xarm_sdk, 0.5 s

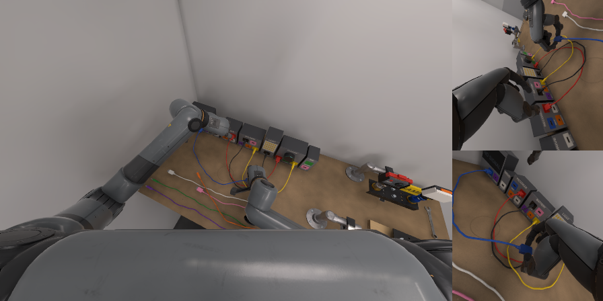R 364 -109 904, 5 1 -100, 99 -15 5, 6, tips 17 30 108, 25 60 109, 6 45 64, -14 43 57. L 535 15 1030, 50 -13 -85, 26 97 0, 14, tips 25 -24 124, 26 -75 125, 6 -35 76, -12 -33 68. Base. Head 0 58. Camera 119 0 1548, 53 0 -85, 0 -100 0
right.set_servo_cartesian([363.7, -109.5, 904.2, 177.4, -0.7, 81.2])
right.set_gripper_position(50)
right.move_thumb(16.5, 30.3, 107.5)
right.move_index(25.1, 59.8, 109.0)
right.move_middle(5.6, 44.9, 63.7)
right.move_ring(-13.6, 43.0, 56.5)
left.set_servo_cartesian([534.6, 15.1, 1029.7, 179.7, 31.4, 164.9])
left.set_gripper_position(125)
left.move_thumb(24.8, -24.2, 123.6)
left.move_index(26.1, -74.7, 124.9)
left.move_middle(5.6, -34.8, 76.4)
left.move_ring(-12.4, -32.7, 67.9)
base.move(0.0, 0.0, 0.0)
head.move(-0.1, 58.1)

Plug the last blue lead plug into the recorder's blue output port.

right.set_servo_cartesian([424.4, -66.2, 928.4, 177.4, -1.2, 113.4])
right.set_gripper_position(0)
right.move_thumb(18.6, 41.2, 102.9)
right.move_index(24.2, 49.5, 103.2)
right.move_middle(5.6, 45.0, 64.1)
right.move_ring(-13.4, 42.7, 56.9)
left.set_servo_cartesian([479.2, 35.4, 1002.4, 177.8, 50.6, 169.2])
left.set_gripper_position(121)
left.move_thumb(24.6, -24.0, 124.0)
left.move_index(25.9, -74.3, 124.7)
left.move_middle(5.6, -35.5, 76.3)
left.move_ring(-12.6, -32.6, 67.9)
